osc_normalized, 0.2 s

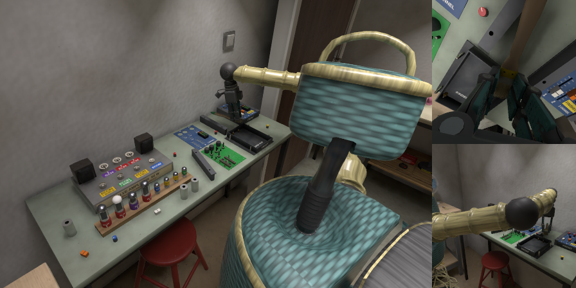R 765 -433 94, -19 -13 -97, 57 -82 0, 24. Base. Camera -89 347 741, 64 -50 -59, -59 -81 5

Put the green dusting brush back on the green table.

[0.173, -0.043, -0.062, -0.015, 0.040, -0.400, 0.74, 0.000, 0.000, 0.000]
